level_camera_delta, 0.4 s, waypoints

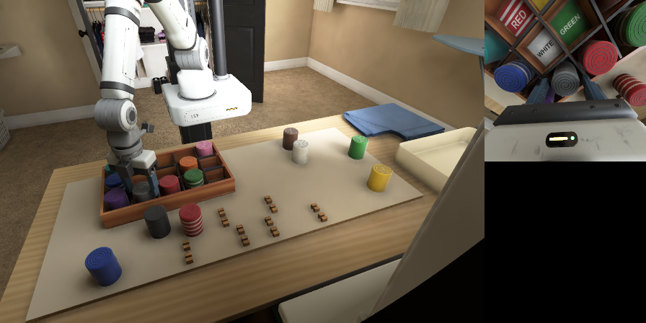R -285 477 527, 0 100 0, 97 0 -23, 68. Base. Camera 559, -1 59 80, 100 2 0

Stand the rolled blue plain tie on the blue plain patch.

R498451481500499500500 B500500500
